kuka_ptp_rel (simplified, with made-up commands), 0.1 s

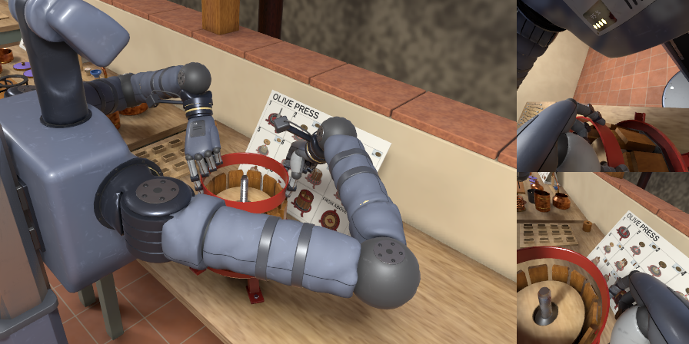R joints 89 65 -82 118 104 -57 13, 447 -151 241, -23 24 -94, 72 69 0, 44, tips 7 9 123, 12 90 125, 6 45 63, -10 43 56, -22 42 51. L joints 74 26 -64 123 104 -78 -45, 317 -25 240, 16 -16 -97, 71 70 0, 42, tips 25 -10 125, 20 -89 126, 6 -45 63, -10 -42 56, -22 -41 51. Torso joints 624. Base. Camera -214 -695 833, 60 57 -56, 71 -70 4

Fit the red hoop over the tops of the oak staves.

R: PTP_REL {A1 -0.65, A2 0.11, A3 -0.24, A4 0.12, A5 -0.52, A6 0.58, A7 -0.20}
R: GRIP(28.5)
L: PTP_REL {A1 -0.59, A2 0.11, A3 -0.40, A4 0.16, A5 -0.66, A6 0.28, A7 -0.24}
L: GRIP(27.4)
